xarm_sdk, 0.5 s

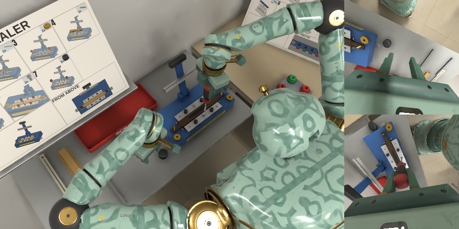R 410 -26 232, 0 1 -100, -100 8 0, 29. L 358 231 142, 1 0 -100, -28 96 0, 44. Base. Camera 1 392 1096, 41 -27 -87, -55 -83 1
right.set_servo_cartesian([409.7, -25.9, 231.7, -179.9, 0.5, -94.6])
right.set_gripper_position(221)
left.set_servo_cartesian([358.5, 231.0, 142.2, 180.0, 0.4, -163.5])
left.set_gripper_position(340)
base.move(0.0, 0.0, 0.0)

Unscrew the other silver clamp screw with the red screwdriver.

right.set_servo_cartesian([411.7, -25.7, 229.3, -180.3, 0.6, -25.0])
right.set_gripper_position(3)
left.set_servo_cartesian([359.0, 230.7, 142.2, 180.0, 0.3, -163.5])
base.move(0.1, -0.1, 0.0)
